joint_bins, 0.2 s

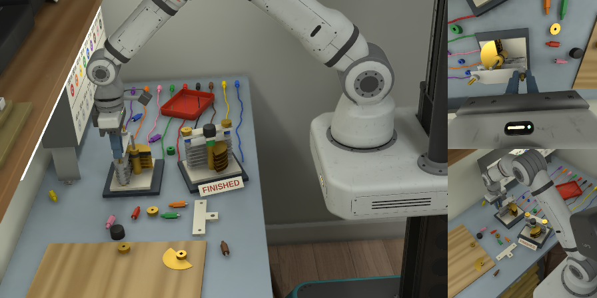R joints 3 41 92 0 46 -1, 647 -29 124, 1 0 -100, 3 100 0, 15. Torso joints 490. Base. Camera 374 1312 924, 1 -85 -52, -100 3 -6

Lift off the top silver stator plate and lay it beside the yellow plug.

128 121 126 128 137 128 21 128 128 128 128
